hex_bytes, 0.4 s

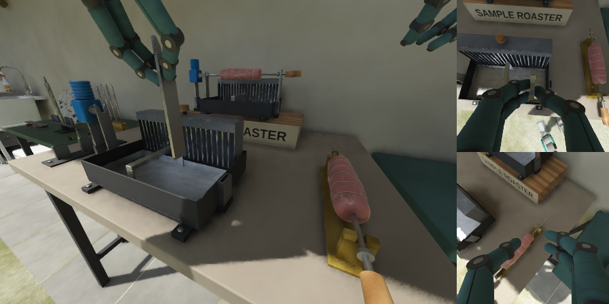R 325 -68 320, -18 82 54, 95 0 32, 37, tips 0 -28 145, 12 27 147, -12 26 146. L -95 -13 263, 22 83 52, 91 2 -41, 0, tips 0 8 143, 12 -8 145, -12 -8 145. Base. Head 0 24. Camera 1056, 0 41 91, 100 0 0

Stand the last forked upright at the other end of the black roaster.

800800800800800800B53800800800800800800800800800800800800800800800FFF800800800800800800800800800761663800800800
